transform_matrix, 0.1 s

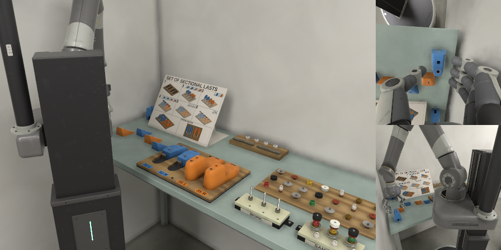R 461 -103 119, 0 1 -100, 86 51 0, 58, tips 0 -41 176, 30 39 178, 0 40 178, -30 39 178. Base. Camera -1132 -25 709, 88 -29 -38, -32 -95 1
matrix: -0.511 0.860 -0.002 0.461 0.860 0.511 0.005 -0.103 0.006 0.001 -1.000 0.119; gripper: 0.058; thumb: 0.000 -0.041 0.176; index: 0.030 0.039 0.178; middle: 0.000 0.040 0.178; ring: -0.030 0.039 0.178
base: 0.000 0.000 0.000

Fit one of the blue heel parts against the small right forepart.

matrix: -0.511 0.860 0.003 0.461 0.860 0.511 0.003 -0.103 0.001 0.004 -1.000 0.115; index: 0.030 0.038 0.178; middle: 0.000 0.039 0.177
